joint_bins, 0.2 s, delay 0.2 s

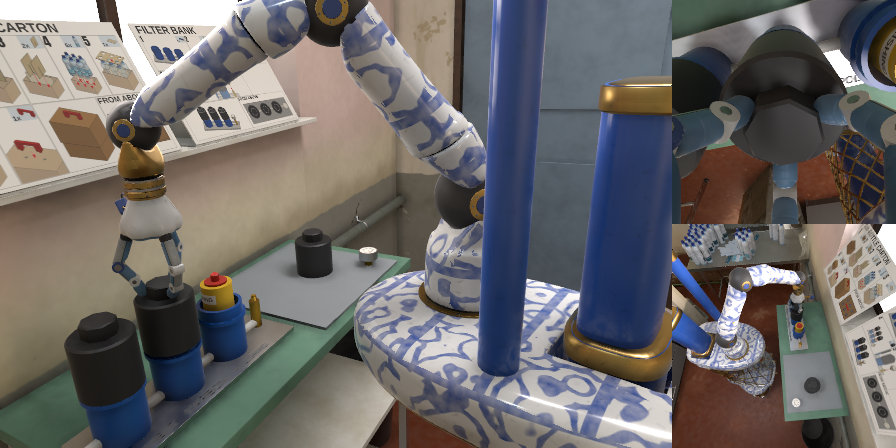R joints -50 30 -9 93 5 57 160, 423 336 206, 1 0 -100, -52 -86 -1, 43, tips 0 -29 146, 26 15 146, -24 15 146. Torso joints 566. Base. Camera -276 679 541, 64 -70 -32, -75 -66 -5

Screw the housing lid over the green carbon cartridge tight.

128 128 128 128 128 128 129 68 128 112 134 146 140 137 111 140 137 128 128 128 128
